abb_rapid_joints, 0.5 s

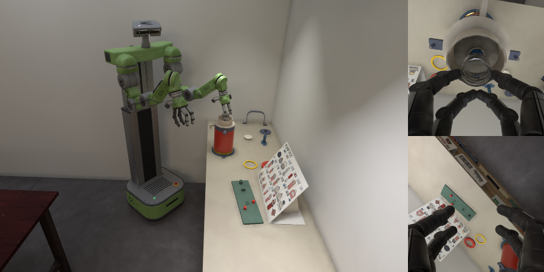R joints 3 22 82 32 122 146 -57, 640 -224 426, 40 -1 -91, -91 7 -40, 64, tips 19 -40 146, 18 40 146, -18 40 146, -18 -40 146. L joints 1 8 75 46 96 161 57, 583 254 312, 18 20 -96, -72 70 1, 42, tips 18 29 147, 18 -29 147, -18 -4 146, -18 7 146. Torso joints 719. Base. Camera 1577 -1137 1086, -57 66 -49, 75 67 2
T_ROB_R: MoveAbsJ [2.9,21.7,82.2,31.9,121.8,146.0,-57.2], vmax, fine, tool0;
T_ROB_R: g_MoveTo 63.9;
T_ROB_R: Set_thumb [19.0,-39.8,146.5];
T_ROB_R: Set_index [18.4,40.1,146.2];
T_ROB_R: Set_middle [-18.4,39.8,146.2];
T_ROB_R: Set_ring [-18.4,-40.1,146.2];
T_ROB_L: MoveAbsJ [0.8,7.6,75.0,46.2,95.8,160.9,56.6], vmax, fine, tool0;
T_ROB_L: g_MoveTo 42.5;
T_ROB_L: Set_thumb [18.5,29.1,146.6];
T_ROB_L: Set_index [18.4,-29.4,146.5];
T_ROB_L: Set_middle [-18.4,-3.9,146.1];
T_ROB_L: Set_ring [-18.4,7.3,146.0];
Set_torso [719.0];
Set_base [0.0,0.0,0.0];

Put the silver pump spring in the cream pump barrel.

T_ROB_R: MoveAbsJ [2.9,21.5,82.2,32.1,121.9,145.9,-57.1], vmax, fine, tool0;
T_ROB_R: g_MoveTo 64.2;
T_ROB_R: Set_thumb [19.0,-40.0,146.5];
T_ROB_R: Set_index [18.4,39.9,146.2];
T_ROB_R: Set_middle [-18.4,40.0,146.2];
T_ROB_R: Set_ring [-18.4,-41.2,146.2];
T_ROB_L: MoveAbsJ [0.8,3.8,72.0,49.1,105.8,149.9,67.3], vmax, fine, tool0;
T_ROB_L: g_MoveTo 27.3;
T_ROB_L: Set_thumb [18.5,20.2,144.3];
T_ROB_L: Set_index [18.4,-15.6,143.5];
T_ROB_L: Set_middle [-18.4,8.2,140.1];
T_ROB_L: Set_ring [-18.4,-5.0,140.6];
Set_torso [719.9];
Set_base [0.1,0.0,0.0];
